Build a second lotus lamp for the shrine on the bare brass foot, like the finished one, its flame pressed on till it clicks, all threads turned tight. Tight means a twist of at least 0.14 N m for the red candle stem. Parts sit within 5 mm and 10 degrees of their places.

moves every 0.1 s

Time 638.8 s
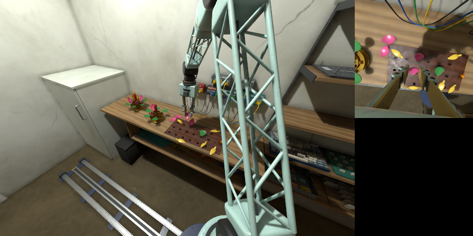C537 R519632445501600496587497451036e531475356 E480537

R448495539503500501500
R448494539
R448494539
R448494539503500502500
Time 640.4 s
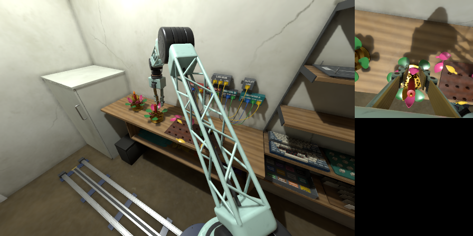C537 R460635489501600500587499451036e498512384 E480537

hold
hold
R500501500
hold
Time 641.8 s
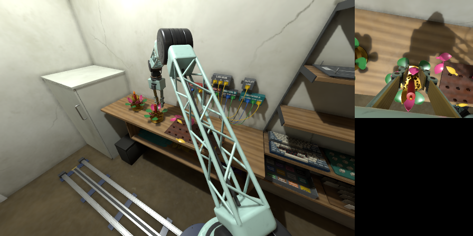C537 R460638489503600501588498452036e497513384 E480537

R500504500
R500504500
R500505500
R500505499
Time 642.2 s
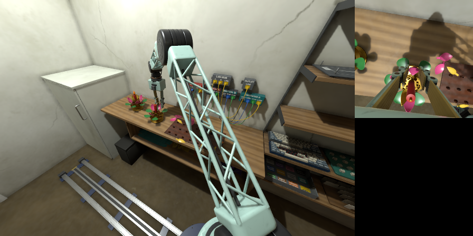C537 R460640489503600501588498452036e497514385 E480537

R500504499
R500503500
hold
hold
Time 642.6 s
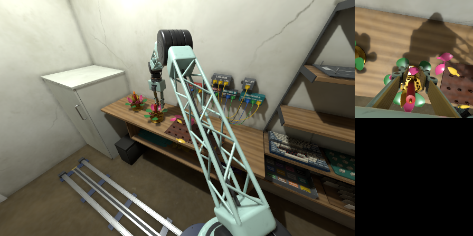C537 R460641489503600501588498452036e497514385 E480537

hold
R500500500500500500514
hold
hold
hold
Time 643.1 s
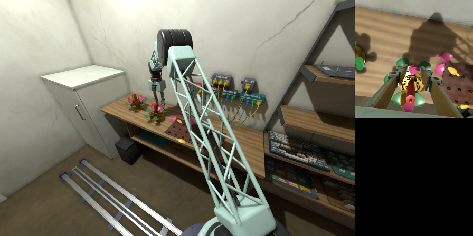C537 R460641489503600501588498452050e497514385 E480537

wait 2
R499493500
R500485500
R502479498
R506479495
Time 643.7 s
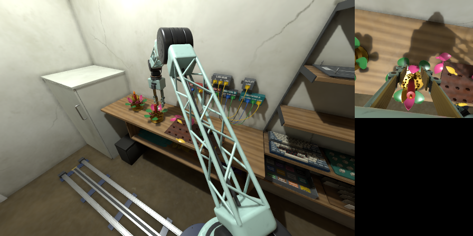C537 R460636489503600501588498452050e497512384 E480537

R514482489
R523486483499500500500
R534493475
R542498469499500501508
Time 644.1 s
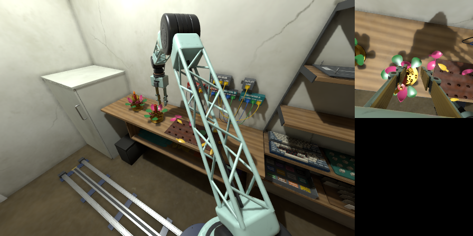C537 R469630482503600501588498452050e503502378 E480537

R548503464498500501500
R552505462
R553508461497500500500
R553507461
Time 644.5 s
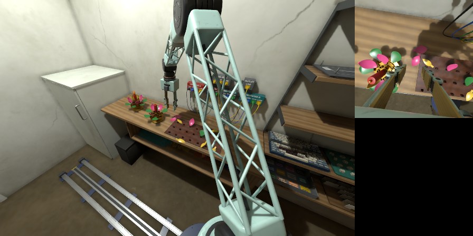C537 R489633467500600500588500452058e515488368 E480537

R553507462497500500500
R553508461
R553508461497500500500
R552508461
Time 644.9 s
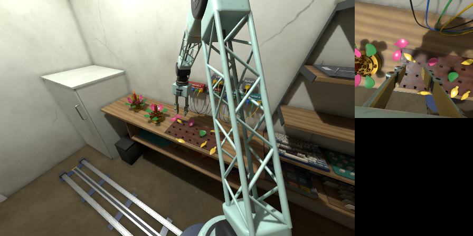C537 R511636450499600499588501452058e527478360 E480537

R553507462497501499500
R553508462
R553509462
R551510463498500500500
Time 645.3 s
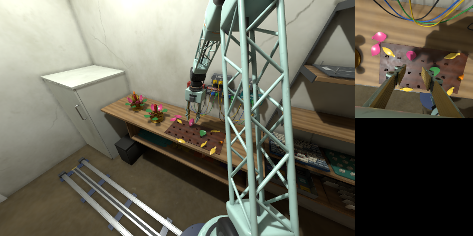C537 R532639434498600498587501451058e539471353 E480537

R545512467
R538516472
R528521480
R520523487498500498500
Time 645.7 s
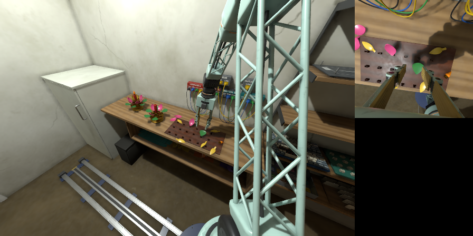C536 R548646422497600498587502451058e548469350 E480537

R510521494
R503514498
R500508499
R500505500
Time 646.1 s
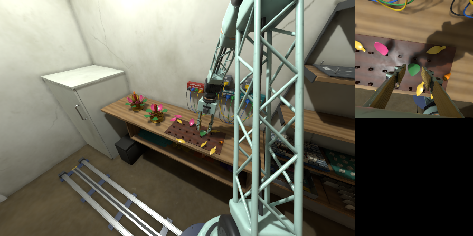C537 R551652420498600496587500451058e549472354 E480537

hold
hold
hold
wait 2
R500503500
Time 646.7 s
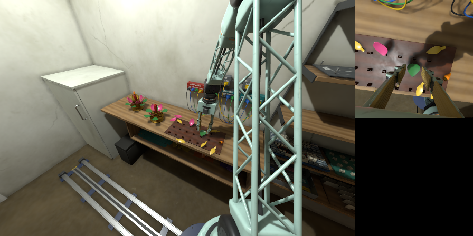C537 R551653420498600496587499451058e549473355 E480537

R499506501501500501500
R499510501
R500512500
R500512499
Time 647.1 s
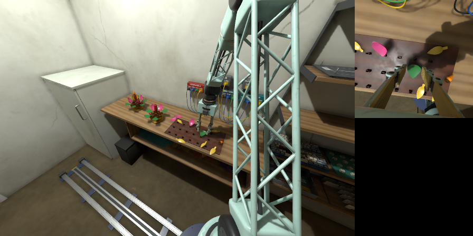C537 R551656421497600496587501451058e550474357 E480537

R500510499
R500506500
hold
R500501500
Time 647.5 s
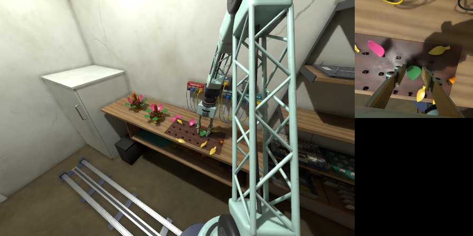C537 R551659421497600496587501451058e550476359 E480537

R500500500500500500481
hold
hold
hold
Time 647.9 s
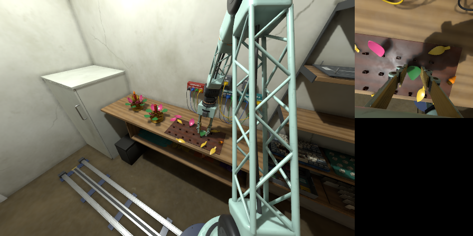C537 R551659421497600496587501451047e550476359 E480537

hold
hold
hold
hold
R500498500500500500497
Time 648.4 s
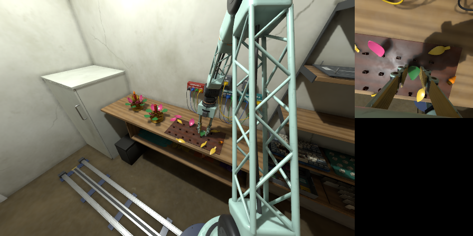C537 R551659421497600497587501451041e550476359 E480537

R500496500
R500494500
R500493500
R500495500
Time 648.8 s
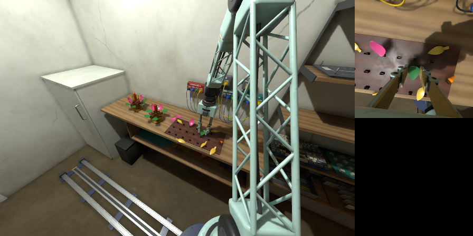C537 R551657421497600497587501451041e550475357 E480537

hold
R500500500
hold
hold
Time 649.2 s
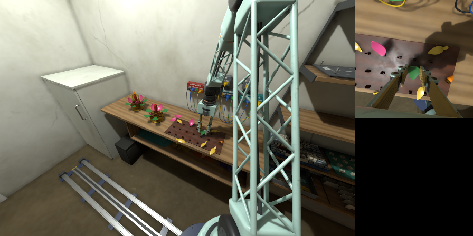C537 R551656421497600497587501451041e550474357 E480537

hold
R500494500
R500487500
R496479502500501500500
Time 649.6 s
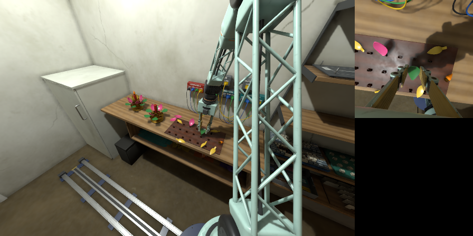C537 R551653421497600497587501451041e549473355 E480537

R490477505499503500500
R480477511499508500500
R471480516499512499500
R463486519499519498500
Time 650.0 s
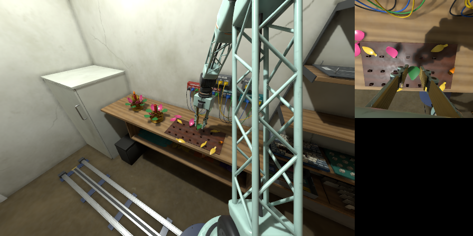C537 R542644426498600496580499440041e545470351 E480537

R459489522500525498500
R457493523500529499500
R457494523500531499500
R457495523500531499500
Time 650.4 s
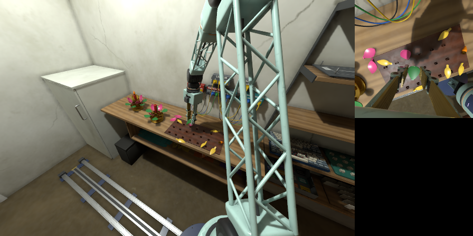C537 R524641435500600496549496413041e535473354 E480537

R456495523501531498500
R456495523502531498500
R456495523502531499500
R457495523502532499500
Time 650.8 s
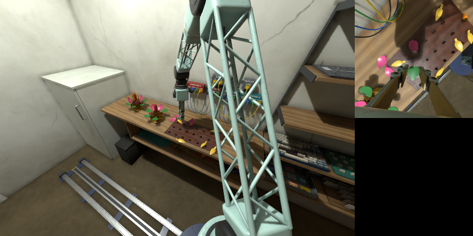C537 R507638445502600496506496400041e524477359 E480537

R456496523502532499500
R455497524503531499500
R455498524503530499500
R455503524503525499500
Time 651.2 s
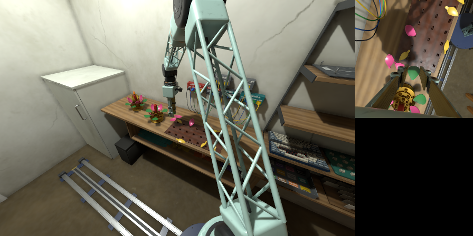C537 R488637455504600497462499407041e514484364 E480537

R456507524503519500500
R463512520502511500500
R473515515
R483514509
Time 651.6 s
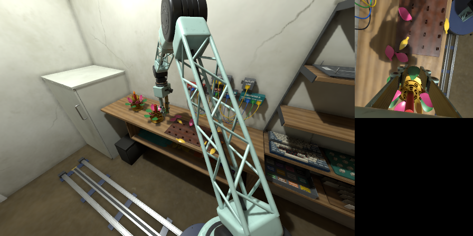C537 R474642462506600497450500413041e504493370 E480537

R491509506
R496504503
R498503502
R499501500501500501500
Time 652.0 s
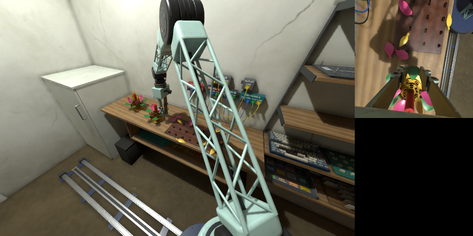C537 R472644463505600498450501413041e502495372 E480537

hold
hold
hold
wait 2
R501501500
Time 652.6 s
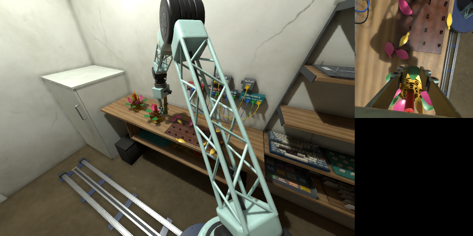C537 R472644463504600499450501413041e502495371 E480537

R501503500
R500505500
R500506500
R500506500
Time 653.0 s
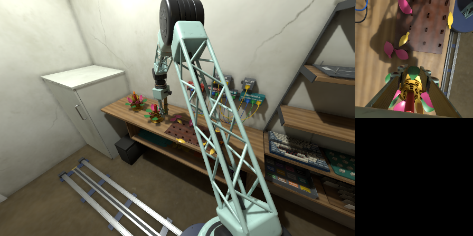C537 R472646463504600499450501413041e502495372 E480537

R500505500
R500505500
R500506500
R500506500
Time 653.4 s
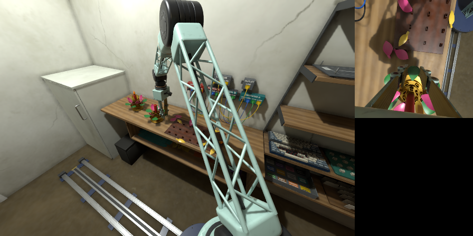C537 R472648463504600499450501413041e502497373 E480537

R500505500
hold
hold
hold
R500500500500500500515
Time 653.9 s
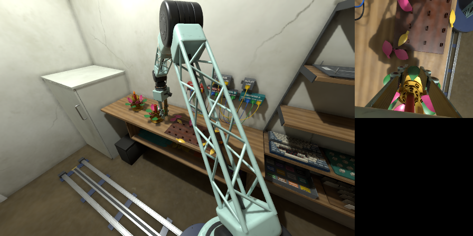C537 R472649463504600499450501413041e502497373 E480537

hold
hold
hold
hold
hold
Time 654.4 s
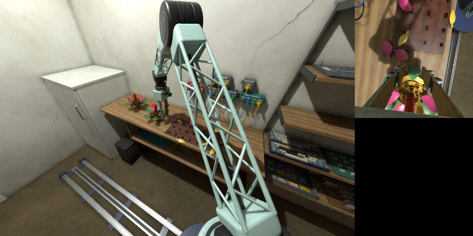C537 R472649463504600499450501413056e502497373 E480537

R500493500
R500486501
R500480501
R502482503
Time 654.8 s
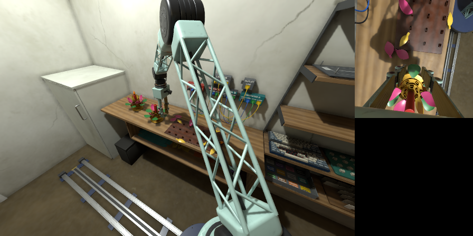C537 R472643463504600499450501413056e503495372 E480537

R508488512500498501500
R516495522499495501460
R526504533499490502500
R531511540500486503500
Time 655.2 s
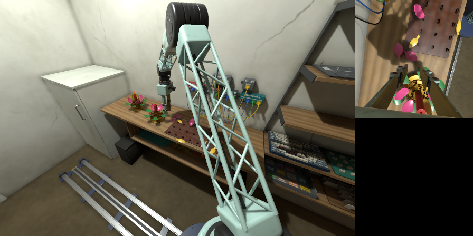C537 R480642474503600498459499409038e507498376 E480537

R531516539500486503500
R526520532501488502500
R517523522502491501500
R511524514502495501500
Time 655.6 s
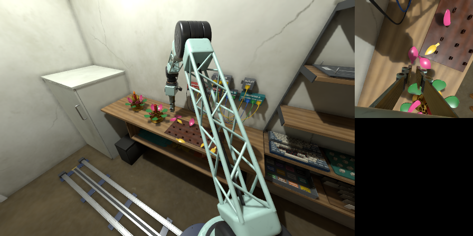C537 R490650485500600498474498403016e513508386 E480537

R504521506
R502514502502499500500
R500506500
R500504500
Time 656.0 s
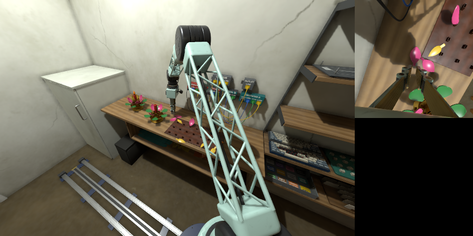C537 R490655486499600499475499403016e514511388 E480537

hold
R500501500
hold
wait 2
R500502500
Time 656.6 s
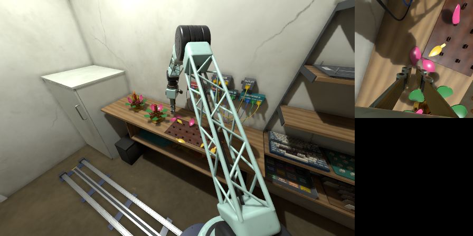C537 R490656486500600499475499403016e514511388 E480537

R500506500
R500511500
R500515500
R500515500
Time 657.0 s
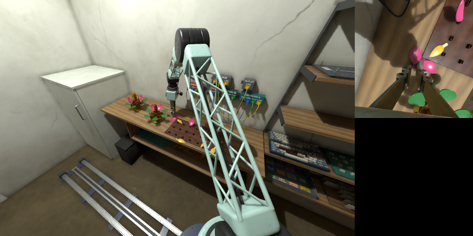C537 R490661486500600499475499403016e514513389 E480537

R500512500
R500508500
R500507500
hold
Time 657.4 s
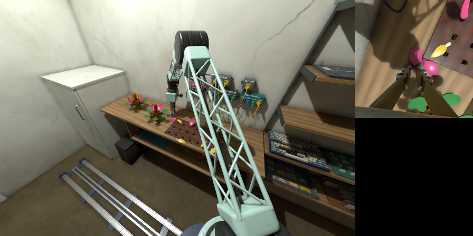C537 R490664486500600499475499403016e513515391 E480537

R500503499
R500501499500500499492
hold
hold
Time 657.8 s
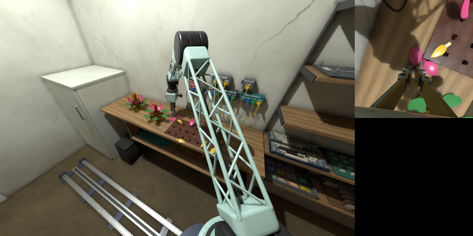C537 R491664486501600499475500403009e513515391 E480537

hold
hold
R500500500500500501497
hold
hold
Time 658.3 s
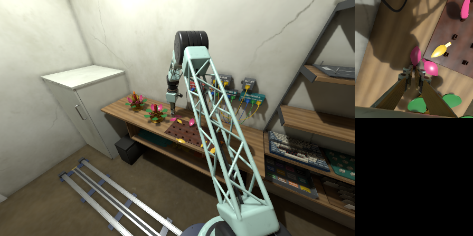C537 R490664486500600499475499403008e513515391 E480537

hold
R500493500
R499484500
R498470500500498500500
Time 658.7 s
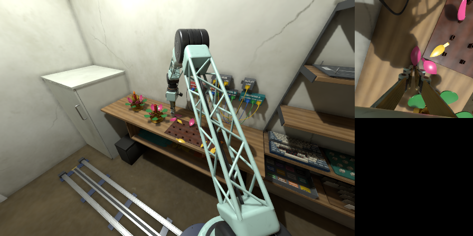C537 R490662486500600499475499403007e513513390 E480537

R497461499500496500500
R494453499500494500500
R491453498499491499500
R487457498499488499500
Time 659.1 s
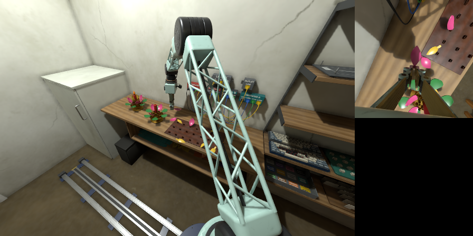C537 R488642486500600500486500401007e513505384 E480537

R485462496499487500500
R482465496499486500500
R479468496499484500500
R474471495500483500500
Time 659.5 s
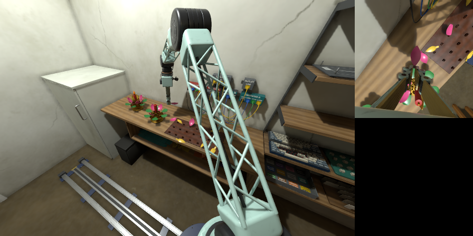C537 R480628484500600499507499400007e510500379 E480537

R470472494500483500500
R466477494500482500500
R463482494499481500500
R459486492499481500500
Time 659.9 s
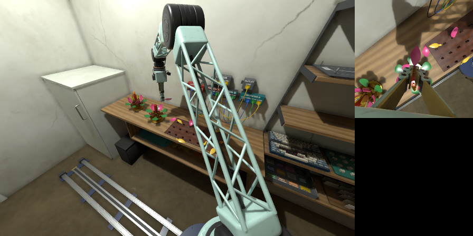C537 R466618481501600500533500406007e504499375 E480537

R457489492500481500500
R455494492500480500500
R455497493500480501500
R453501493500480501500
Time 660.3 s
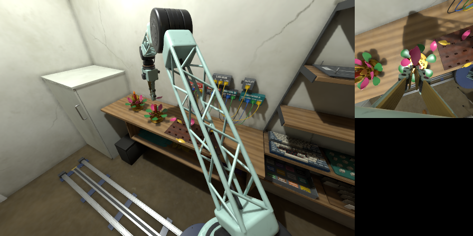C537 R447616478501600500558499419007e494501374 E480537

R453504492500479501500
R456508493500480501500
R462512494500482501500
R466515494500483501500
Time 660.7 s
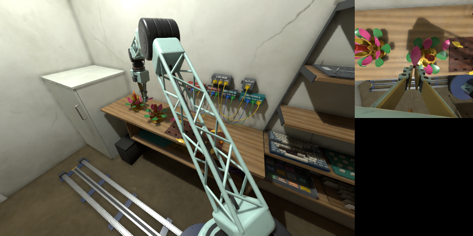C537 R430619476501600500578499438007e484507374 E480537

R467520495500483501500
R470523496500484501500
R474525496500484501500
R478529496500484501500
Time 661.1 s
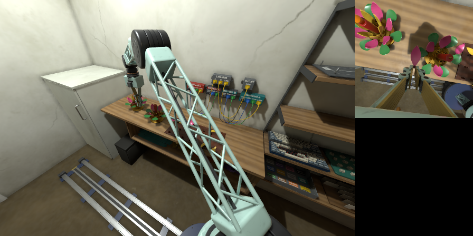C537 R418629474501600500591499458007e476514375 E480537

R480533496501484501500
R484537497501486501500
R487538498501488501500
R491542499500489501500
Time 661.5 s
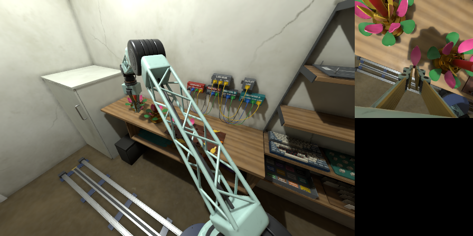C537 R412644473501600500597499477007e470521377 E480537

R492546499500491501500
R495543499500494501500
R497536499
R500525500501499501500
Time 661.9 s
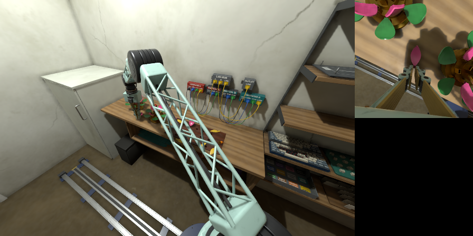C537 R410661472501600499599499484007e467529380 E480537

R500516500
R500508500
R500504500
hold
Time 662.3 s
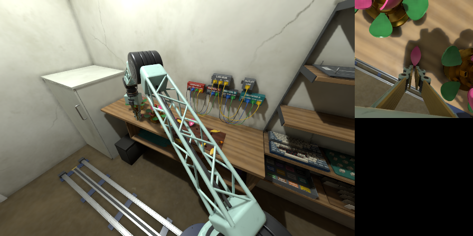C537 R410664472500600500599500485007e467531381 E480537

hold
hold
hold
R500500500500500500511
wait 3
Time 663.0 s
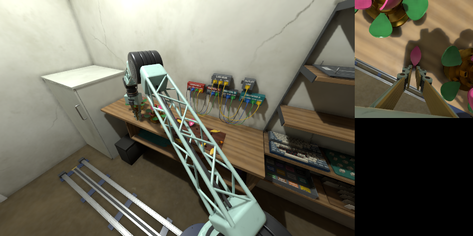C537 R410664472500600500599500485018e467531381 E480537

hold
hold
R500494500
R500489500
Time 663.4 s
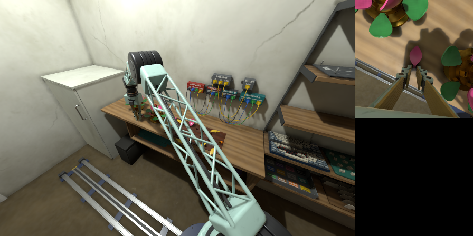C537 R410664472500600500599500485018e467530381 E480537

R500486500500497500500
R500490501500493500500
R500493501500486499500
R500493501500479499500
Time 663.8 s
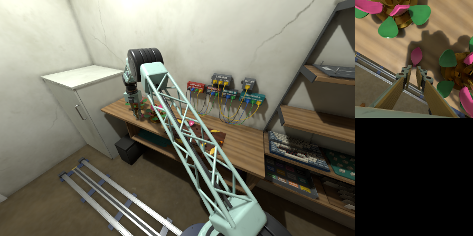C537 R410659473500600501600500495018e468528380 E480537

R500494501500471500500
R501494503500466500500
R501495503500464500500
R500495503500464500534
